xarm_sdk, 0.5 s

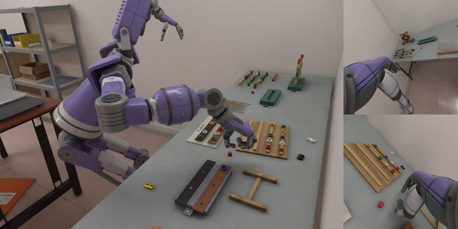R 497 -487 50, 0 0 -100, 97 -25 0, 12, tips 17 28 107, 17 66 108, 6 43 74, -10 40 66. L 391 349 309, 0 0 -100, -100 0 0, 96, tips 15 12 123, 21 -106 124, 4 -106 125, -13 -107 122. Camera 202 -1178 541, 9 90 -43, 99 -13 -6
right.set_servo_cartesian([496.7, -486.8, 50.4, -179.7, -0.1, 75.6])
right.set_gripper_position(105)
right.move_thumb(17.5, 27.8, 106.6)
right.move_index(17.3, 65.9, 108.3)
right.move_middle(6.3, 43.4, 73.8)
right.move_ring(-9.9, 40.3, 66.1)
left.set_servo_cartesian([390.8, 349.0, 309.1, 180.0, 0.0, -90.0])
left.set_gripper_position(850)
left.move_thumb(15.0, 12.0, 123.1)
left.move_index(21.1, -105.7, 124.2)
left.move_middle(4.0, -106.2, 125.3)
left.move_ring(-12.5, -106.9, 121.5)

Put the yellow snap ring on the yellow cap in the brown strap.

right.set_servo_cartesian([592.7, -407.9, 50.7, -179.9, -0.1, 75.6])
right.set_gripper_position(103)
right.move_thumb(16.8, 27.8, 106.7)
right.move_index(17.0, 65.9, 108.2)
right.move_middle(6.3, 43.4, 73.9)
right.move_ring(-9.9, 40.3, 66.2)
